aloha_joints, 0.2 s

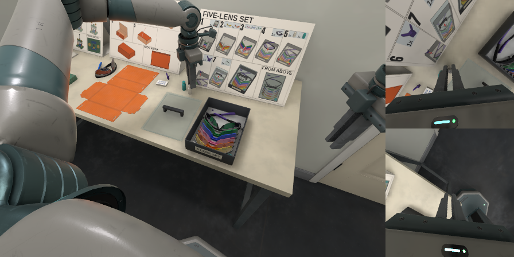R joints 102 34 -93 111 -80 90 -48, 547 -127 138, 0 0 -100, -82 -58 0, 12. L joints 108 50 -120 90 102 -71 -1, 658 377 50, 5 -4 -100, -60 -80 0, 13. Torso joints 584. Base. Camera 121 41 524, 54 33 -77, 52 -85 0
[1.885, 0.872, -2.091, 1.575, 1.775, -1.238, -0.017, 0.10, 1.777, 0.585, -1.621, 1.942, -1.393, 1.567, -0.836, 0.09, 0.584, 0.000, 0.000, 0.000]

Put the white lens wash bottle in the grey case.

[1.940, 0.871, -2.093, 1.576, 1.809, -1.280, -0.024, 0.00, 1.778, 0.586, -1.621, 1.943, -1.392, 1.568, -0.836, 0.09, 0.583, 0.000, 0.000, 0.000]
